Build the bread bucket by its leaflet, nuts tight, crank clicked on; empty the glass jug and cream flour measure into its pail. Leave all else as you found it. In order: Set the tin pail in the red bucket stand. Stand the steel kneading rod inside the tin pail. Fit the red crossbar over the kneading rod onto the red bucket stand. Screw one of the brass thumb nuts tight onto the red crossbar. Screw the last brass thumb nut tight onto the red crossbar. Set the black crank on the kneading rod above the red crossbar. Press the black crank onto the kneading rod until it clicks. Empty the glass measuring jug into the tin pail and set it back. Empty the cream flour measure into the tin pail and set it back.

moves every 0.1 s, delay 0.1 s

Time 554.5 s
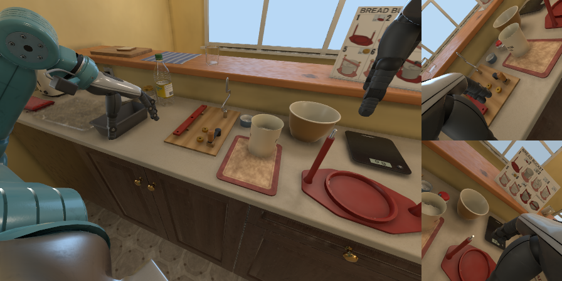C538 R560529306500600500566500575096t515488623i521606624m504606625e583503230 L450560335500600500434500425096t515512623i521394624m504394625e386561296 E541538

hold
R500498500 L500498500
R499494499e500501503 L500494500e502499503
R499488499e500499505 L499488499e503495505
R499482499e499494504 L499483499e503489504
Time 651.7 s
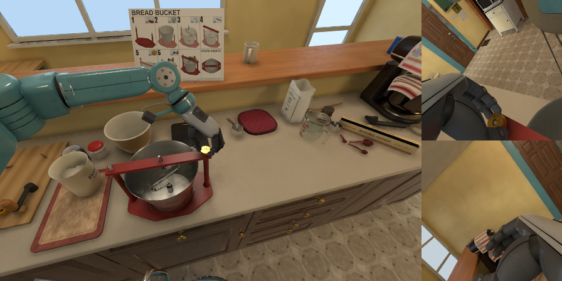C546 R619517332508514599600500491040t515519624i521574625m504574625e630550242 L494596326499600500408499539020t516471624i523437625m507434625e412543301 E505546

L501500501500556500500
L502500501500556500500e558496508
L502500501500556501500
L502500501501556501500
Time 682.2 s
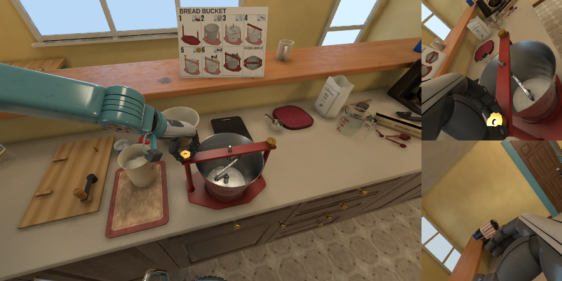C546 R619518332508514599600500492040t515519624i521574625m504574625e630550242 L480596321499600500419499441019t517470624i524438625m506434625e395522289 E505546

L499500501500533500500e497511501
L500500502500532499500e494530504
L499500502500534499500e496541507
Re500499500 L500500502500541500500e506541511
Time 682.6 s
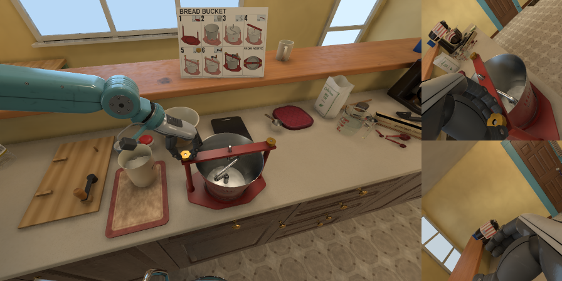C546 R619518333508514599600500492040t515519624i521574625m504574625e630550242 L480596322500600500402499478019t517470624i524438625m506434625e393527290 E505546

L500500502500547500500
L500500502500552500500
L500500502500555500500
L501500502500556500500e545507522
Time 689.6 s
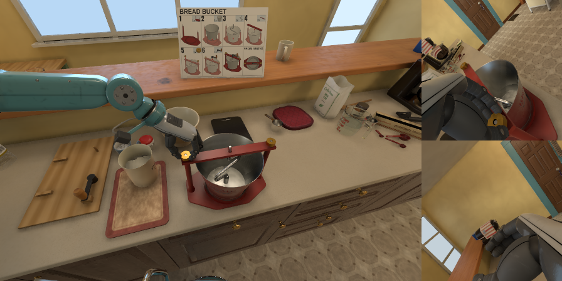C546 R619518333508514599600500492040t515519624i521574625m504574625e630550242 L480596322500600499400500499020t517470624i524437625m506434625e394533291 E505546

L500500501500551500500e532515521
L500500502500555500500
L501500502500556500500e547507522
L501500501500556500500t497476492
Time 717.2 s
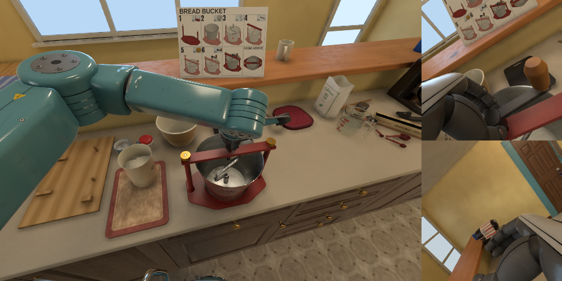C546 R619518333508514599600500492040t515519624i521574625m504574625e630550242 L513593329515599507539500408018t515470624i524437625m507435624e443537306 E505546

hold
hold
L500503500
L500506500
L500508500
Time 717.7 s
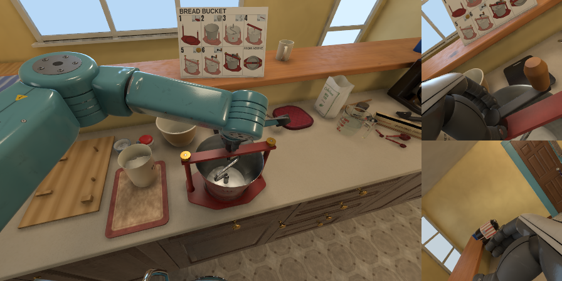C546 R619518333508514599600500492040t515519624i521574625m504574625e630550242 L513594329515599507539500408018t515470624i524437625m507435624e443538306 E505546

L500507500
L500505499
hold
hold
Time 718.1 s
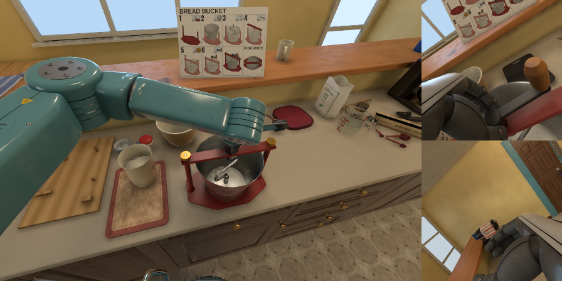C546 R619518333508514599600500492040t515519624i521574625m504574625e630550242 L513596329515599507539501408018t515470624i524437625m507435624e443539306 E505546

hold
L500500500t501488496i499506498m500506498
L500499500t501500500i500501500m500501500
Lt500501500i500499500m500499500
Lt500501500i500498500m500498500
Lt500501500i500498500m500498500
Lt500502500i500497500m500497500
Lt500509500i500491500m500491500
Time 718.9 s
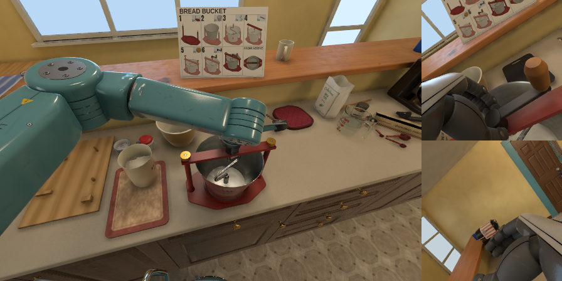C546 R619518333508514599600500492040t515519624i521574625m504574625e630550242 L513596329515599507539501408024t515472624i524434625m507433625e443539306 E505546

Lt500508500
Lm500495500
hold
hold
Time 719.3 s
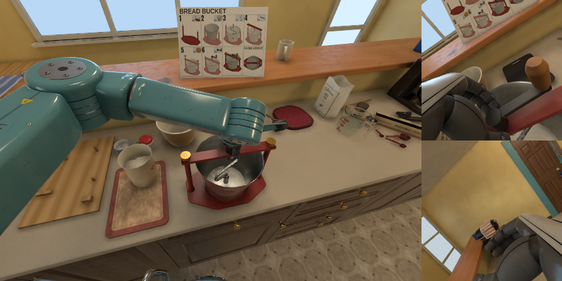C546 R619518333508514599600500492040t515519624i521574625m504574625e630550242 L513596329515599507539501408040t515480624i524426625m507425625e443539306 E505546

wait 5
L500494500t500506500i500494500m500494500
L500488500t500512500i500489500m500489500
L500486500499501502500t500512500i500488500m500488500
L500487500498502504500e503489499
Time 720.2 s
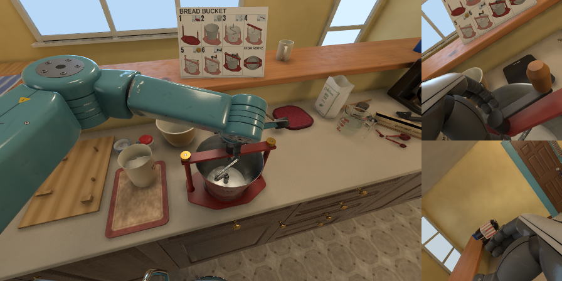C546 R619518333508514599600500492040t515519624i521574625m504574625e630550242 L513594329515599507539500408049t515485624i524421625m507421625e443538306 E505546

L501489501497503507500t500504500e508486498
L501490502496504509500
L500493501496504509500
L500495500497504507500
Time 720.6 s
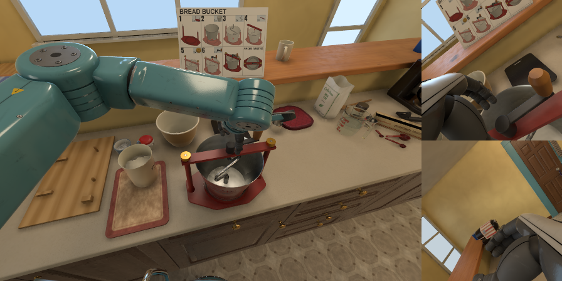C546 R619518333508514599600500491040t515519624i521574625m504574625e630550242 L513589329505600501534500406066t515494624i524413625m507413625e447533305 E505546

L500497500
hold
hold
hold
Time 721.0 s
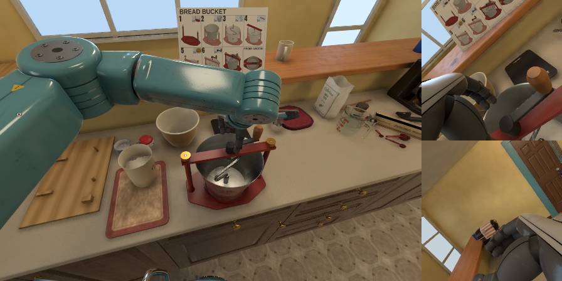C546 R619518333508514599600500492040t515519624i521574625m504574625e630550242 L512588329500600500532500405066t515494624i524413625m507413625e448532305 E505546

Lt505498501i500496500m500499501
Lt531480499i500484498m500491501
Lt552455486i502461487m499472501
Lt551433468i502454478m498451490
Lt520424454i502465478m498450481
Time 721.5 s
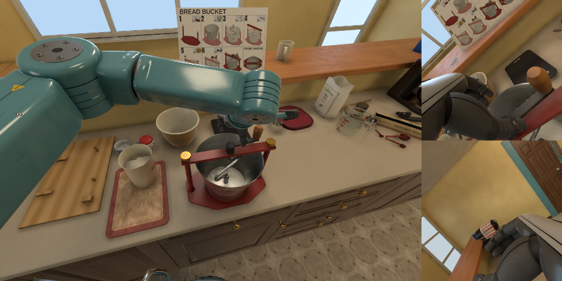C546 R619518333508514599600500492040t515519624i521574625m504574625e630550242 L512588329500600500532500405062t555468620i525387620m506395627e448532305 E505546

Lt489438460i500482485m498463478
Lt481464475
Lt488487492i499501501m499494494
Lt497506505i494521517m499521514
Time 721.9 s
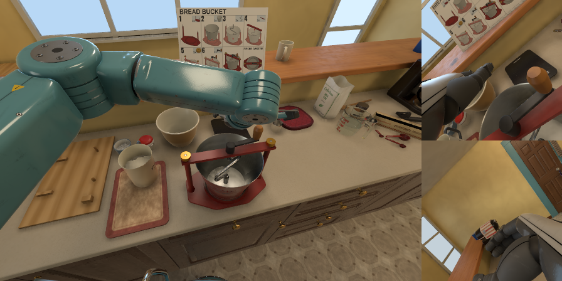C546 R619518333508514599600500492040t515519624i521574625m504574625e630550242 L512588329500600500532500405027t559398574i526361601m504350605e447532305 E505546

Lt496521513i490553527m499569519
Lt484535513i492580521m501599488
Lt468543504i497572508m503583459
Lt464543495i501544498m502543455
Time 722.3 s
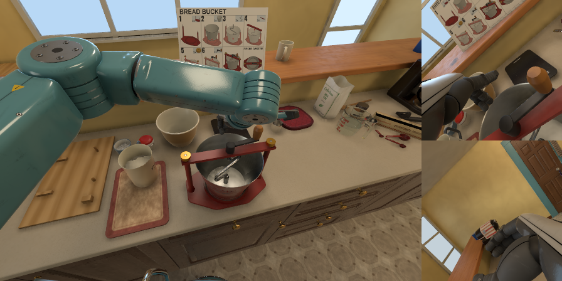C546 R619518333508514599600500492040t515519624i521574625m504574625e630550242 L512588329500600500532500405000t556411586i516432629m505446603e447532305 E505546

Lt467544495i501517497
Lt472541492i500508498m500502493
Lt473542490i499508498m500501498
L501501499t474542489m500501498
L502504496500500501500t475541490i498508498m500501498
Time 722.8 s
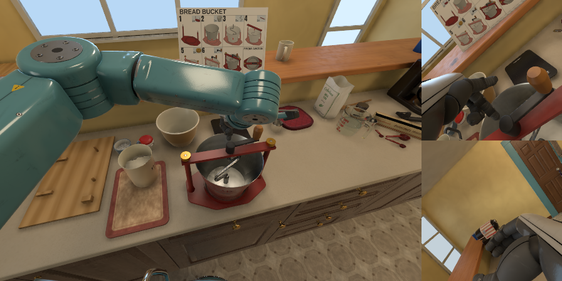C546 R619518333508514599600500492040t515519624i521574625m504574625e630550242 L512588329500600500532500405000t551413591i515441627m506457578e448532305 E505546

L502507494t476541491m500500498
L502507495t475543489m500500498
L501506497t477541490i497507498
L500506498t478542490m500500499
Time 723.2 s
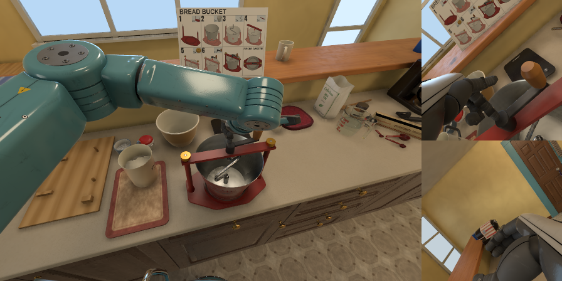C546 R619518333508514599600500492040t515519624i521574625m504574625e630550242 L513590327499600500532500405000t552413590i515441627m506457576e449533305 E505546

L500508499t479541490i496508498m500499499
L500510499t478543489i497509497
L500512500t479542489i497510496
L500514499t479541490i497511496
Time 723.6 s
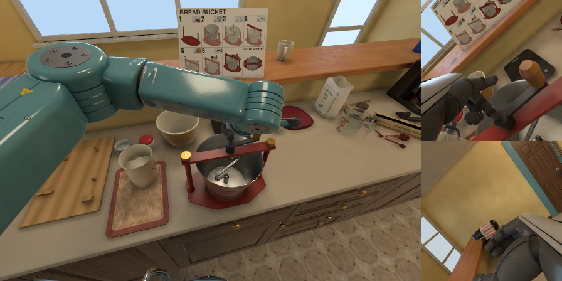C546 R619518333508514599600500492040t515519624i521574625m504574625e630550242 L513591328500600501532501405000t552413590i515441627m506457575e449534305 E505546

L500514499t478543489i497513496
Lt478543489i499515495
Lt479541489
Lt479541490i499514495
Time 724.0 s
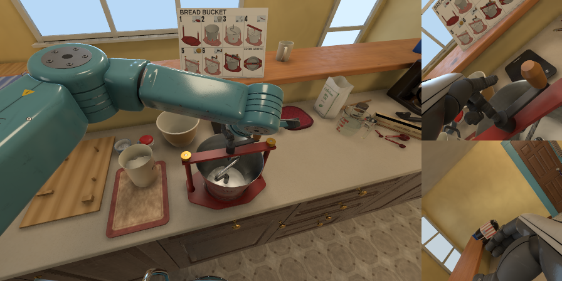C546 R619518333508514599600500492040t515519624i521574625m504574625e630550242 L513591328500600502532502405000t552413590i516445626m506456575e449534305 E505546

Lt478543488i501516494
Lt479541490i502517494
L502508496t479541489i500519492
L502503496t478542489i499519492
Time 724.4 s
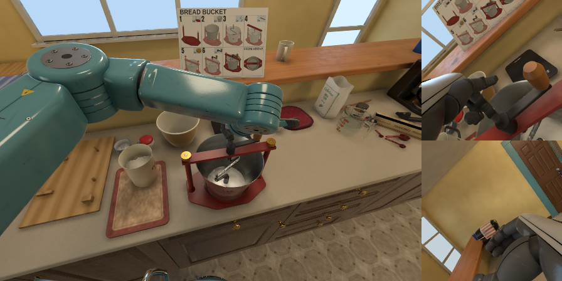C546 R619518333508514599600500492040t515519624i521574625m504574625e630550242 L513591328500600502533502405000t552413590i516447626m506456575e449534305 E505546

L502497497t479541490
L501491499t477540490i492513493
L500492500t475541489i490497501
Lt475541489i491494502
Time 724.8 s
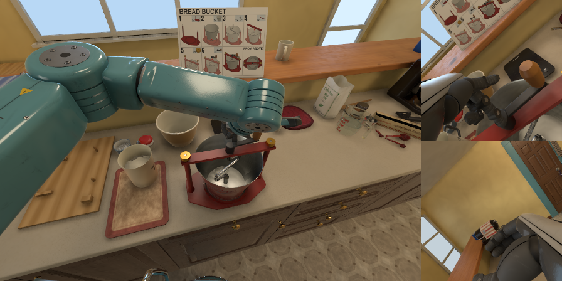C546 R619518333508514599600500492040t515519624i521574625m504574625e630550242 L513589327499600500532500405000t555414590i522461621m506456575e449533305 E505546

Lt476540490i490493502
Lt478540490i494499500
Lt477542489i495501499
Lt479540493i495499499
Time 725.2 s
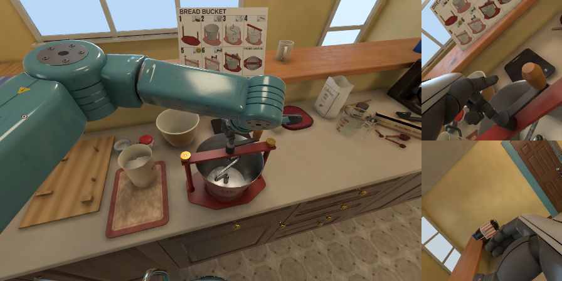C546 R619518333508514599600500492040t515519624i521574625m504574625e630550242 L513589327499600500532500405000t553413590i516446626m506456575e449533305 E505546

Lt478544508i495488501m500499511
L500500500t476558523i495470501m499487533
Lt477569531i498458498m498457547
Lt474590535i499464497m498442539
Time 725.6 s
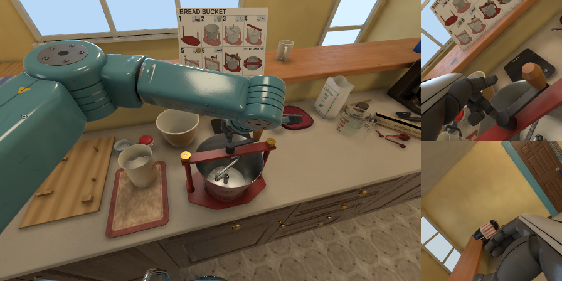C546 R619518333508514599600500492040t515519624i521574625m504574625e630550242 L513589327499600500532500405000t555411586i513426628m505453596e449533305 E505546

Lt468605536i501476495m500455519
Lt472602538i500489497m501474503
Lt470606536m502488499
Lt471602537m502492500
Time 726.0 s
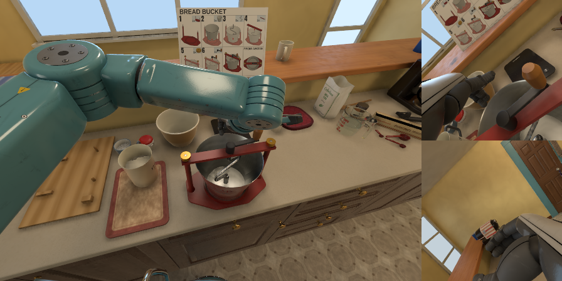C546 R619518333508514599600500492040t515519624i521574625m504574625e630550242 L513589327499600500532500405000t553409585i514396624m503402626e449533305 E505546

Lt473606535m502495500
Lt471605535
Lt471606535m502499500
Lt470606535i499501500
Lt474602536
Lt471606535
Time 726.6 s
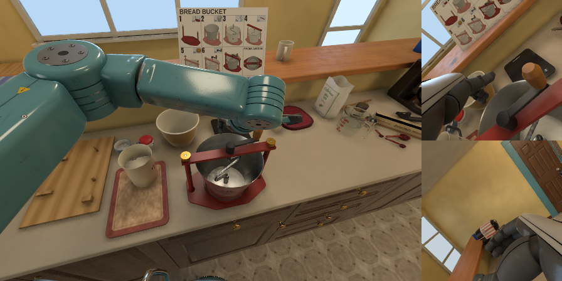C546 R619518333508514599600500492040t515519624i521574625m504574625e630550242 L513589327499600500532500405000t553409585i515393623m504395626e449533305 E505546

Lt469594538i502505502m502502500
L500505503t469575536i502510503m502507499
L499510506500500499500t469575536i501514504m502511499
L499513505t469575537i500511503m501512500
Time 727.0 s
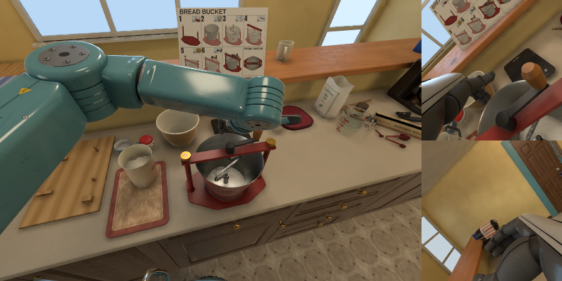C546 R619518333508514599600500492040t515519624i521574625m504574625e630550242 L513591328500600500532500405000t553408585i517401626m505402625e449534305 E505546

L499513503t468576537i500507502m501513500
L500513501t468576537i500503501m501512500
L500512500t468576537i500501500m501512500
Lt468576537i500500499m501512500
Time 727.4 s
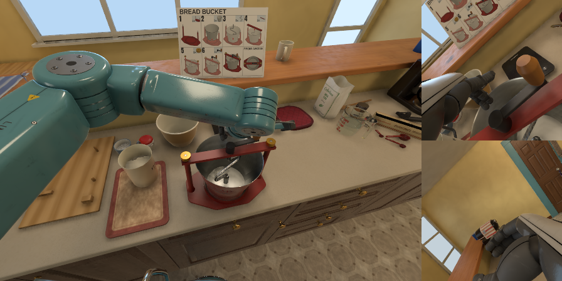C546 R619518333508514599600500492040t515519624i521574625m504574625e630550242 L513596329500600500532499405000t554409584i517406627m506415625e448537305 E505546

L500503500t468576537i500499499m501511500
Lt468576537i500500501m500505500
Lt468571537i500502501m500507500
Lt468566537i500502501m500510500
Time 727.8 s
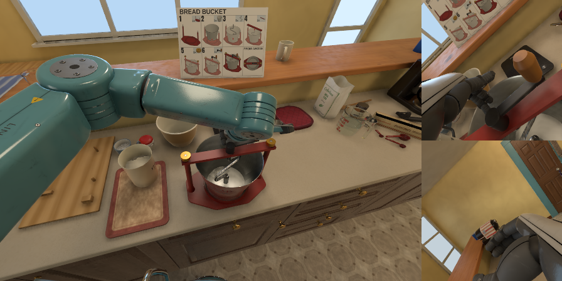C546 R619518333508514599600500492040t515519624i521574625m504574625e630550242 L513597329500600500532500405000t554408584i518405627m506424625e449538305 E505546

Lt468563537i500501500m501512500
Lt468563537m501512500
Lt469563536m501505500
Lt472564535m500505500
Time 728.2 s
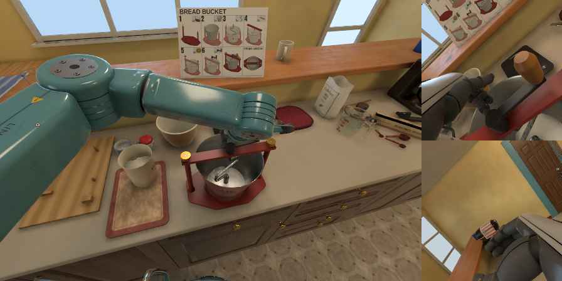C546 R619518333508514599600500492040t515519624i521574625m504574625e630550242 L513597329500600500532500405000t546407588i517406627m506436626e449538305 E505546

Lt480566533i502501501m500500499
Lt485566535
Lt488565538i504502501m500500499
Lt488565539i504502501
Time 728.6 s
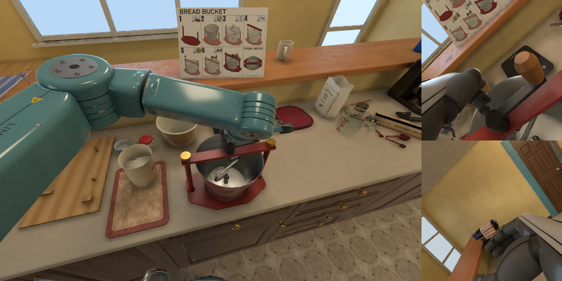C546 R619518333508514599600500492040t515519624i521574625m504574625e630550242 L513597329500600500532500405000t533407583i514401626m505436625e449538305 E505546

Lt488565539
Lt488565539i504502501
Lt488565539m499500500
Lt488565539i504504501
Lt488565539
Lt488565539i504503501
Lt488565539i504503502
Lt489565539m501500500
Lt489565539i505503502
Lt488565539i505503501
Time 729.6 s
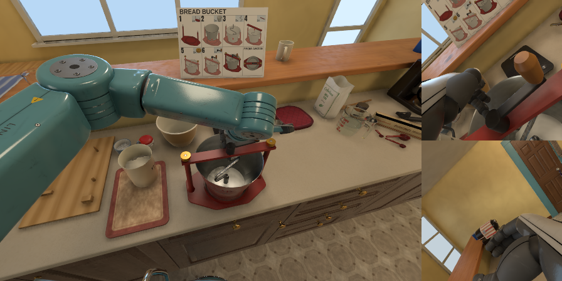C546 R619518333508514599600500492040t515519624i521574625m504574625e630550242 L513597329500600500532500405000t533407583i513400625m504436625e449538305 E505546

Lt488565539
Lt488565539i505502501
Lt489565539i505503502
Lt489565539
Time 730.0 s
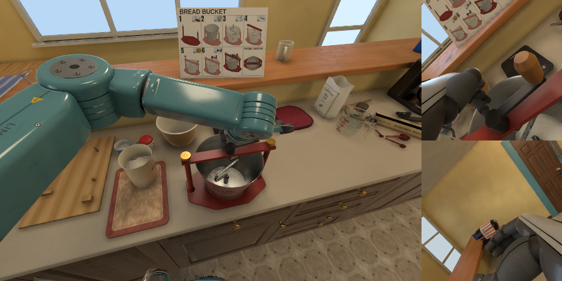C546 R619518333508514599600500492040t515519624i521574625m504574625e630550242 L513597329500600500532500405000t532407582i514402626m505435625e449538305 E505546

Lt488565539i505503501
Lt488564539i505503501
Lt488564539
Lt488564539
Lt488559540i505496500
Lt488552539i505494499m500502499
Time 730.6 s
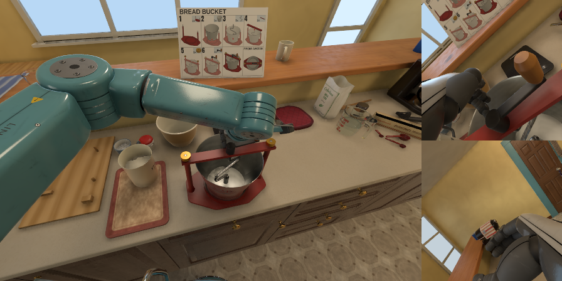C546 R619518333508514599600500492040t515519624i521574625m504574625e630550242 L513597329500600500532500405000t533407582i514401626m505436625e449538305 E505546

Lt488555540
Lt489565539
Lt489554539
Lt489553538
Lt489553539m501501500
Lt489553539
Lt489553538
Lt489553538
Lt489553538
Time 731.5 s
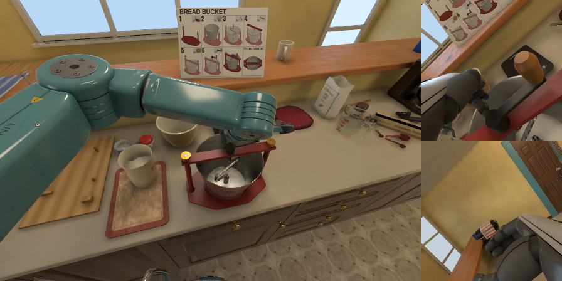C546 R619518333508514599600500492040t515519624i521574625m504574625e630550242 L513597329500600500532500405000t532407583i514394623m505436625e449538305 E505546

Lt489553538
Lt489553538
Lt489553538
Lt489553538
Lt489553538
Lt489553538
Lt489553538m500501500
Lt489553538
Lt489553538
Lt489553538m500501499
Lt489553538
Lt489553538
Lt489553538
Lt489553538
Lt489553538
Lt489553538
Lt489553538
Lt489553538
Lt489553538
Lt489553538
Lt489553538
Lt489553538
Lt489553538
Lt489553538
Lt489553538
Lt489553538
Lt489553538m501501500
Lt489553538
Lt489553538
Lt489553538
Lt489553538
Lt489553538
Lt489553538
Lt489553538m500501500
Lt489553538
Lt489553538
Lt489553538
Lt489553538
Lt489553538
Lt489553538
Lt489553538
L500499500t489553538
L500497500t489553538e500496500
L500495500t489553538e500495500
L500495500t489553538e500495500
